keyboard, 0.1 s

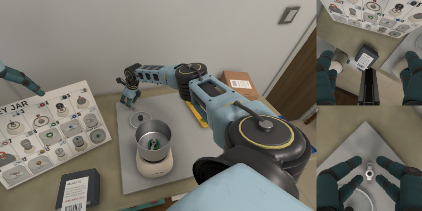R -159 598 596, -26 96 14, 47 0 88, 22, tips 19 -19 131, 19 19 131, -19 19 131, -19 -19 131. L -380 277 278, 0 100 0, 69 0 72, 112, tips 19 66 131, 19 -66 131, -19 -66 131, -19 66 131. Base. Head -46 46. Camera 658, 0 72 69, 100 0 0

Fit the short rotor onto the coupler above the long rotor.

R> f4 x1
